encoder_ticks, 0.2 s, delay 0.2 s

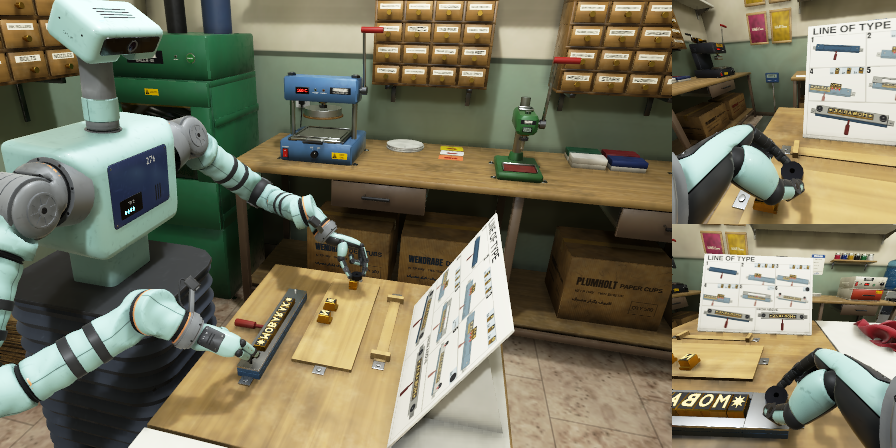R joints 3 44 -31 137 26 -69 111, 374 -138 53, 23 63 -74, 94 -34 0, 13, tips 13 21 104, 13 54 105, 5 37 53. L joints 23 46 -31 116 34 -70 119, 513 187 67, 36 -57 -74, -85 -53 -1, 12, tips 13 -21 104, 12 -55 105, 5 -38 53. Torso joints 293. Base. Camera 705 -784 631, -23 89 -40, 97 25 1
2078,2552,1692,3606,2349,1261,3314,13,13,21,104,13,54,105,5,37,53,2305,2572,1696,3370,2433,1256,3406,12,13,-21,104,12,-55,105,5,-38,53,293,0,0,2048

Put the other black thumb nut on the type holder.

2078,2547,1693,3606,2348,1254,3317,0,14,27,103,13,49,104,5,38,55,2184,2591,1662,3568,2389,1222,3409,0,14,-34,101,14,-43,102,5,-38,53,293,0,0,2048
